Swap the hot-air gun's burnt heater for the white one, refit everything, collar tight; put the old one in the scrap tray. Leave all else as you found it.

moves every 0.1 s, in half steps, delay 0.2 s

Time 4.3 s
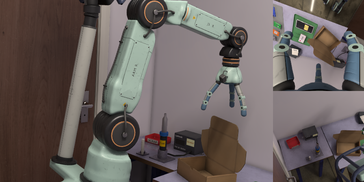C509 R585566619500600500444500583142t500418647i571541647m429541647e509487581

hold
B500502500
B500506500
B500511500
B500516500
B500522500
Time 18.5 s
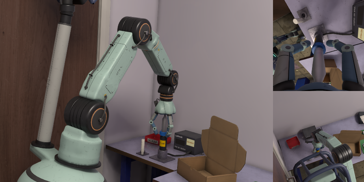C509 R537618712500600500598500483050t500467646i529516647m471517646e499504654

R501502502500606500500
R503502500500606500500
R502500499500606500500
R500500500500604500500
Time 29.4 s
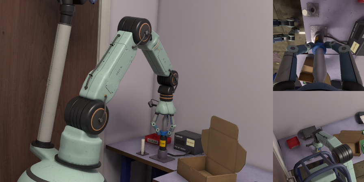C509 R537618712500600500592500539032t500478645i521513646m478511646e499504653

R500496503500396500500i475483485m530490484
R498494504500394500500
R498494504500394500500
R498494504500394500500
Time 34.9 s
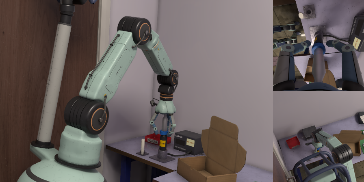C509 R537618712500600500600500507049t500468646i528517646m472516646e499504653

R501500502500610500500
R501500502500610500500
R500500500500608500500
R500502500500610500500
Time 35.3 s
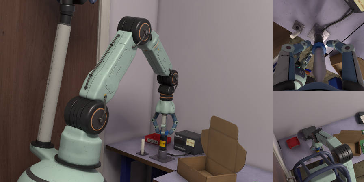C509 R537618712500600500573500431049t500468646i528517646m472516646e499504653

R500500500500604500500t500504500i497498500m504498500
R500500500500580500500
R500500500500550500500t500504500
R500500500500524500500t500504500i497498500m504498500
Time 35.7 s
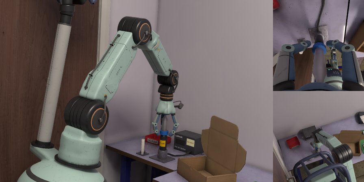C509 R537618713500600500501500400048t500469646i528517646m472516646e499504654

Ri497498500m503498500
Rt500504500i497498500m503498500
R500500500499500498500t500504500i501500500m504498500
Rm499500500
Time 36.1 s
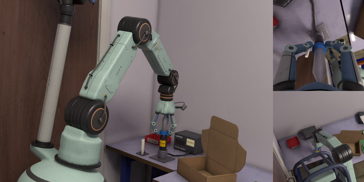C509 R537618713500600500478500402038t500474646i524514646m477514646e499504653

R500500500500500500500t500503499i494496498m505497498
Rt500509496i485491494m514492493
hold
R500500500500498500500t500511495i484492493m516491492
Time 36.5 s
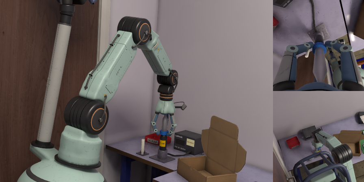C509 R537618713500600500478500403036t500476646i524514646m478513646e499504654

R501500502500492500500t500513494i482491492m518490491
R500500500500470500500
R500500500500442500500i482490492m519490491
R500498500500414500500i482489491
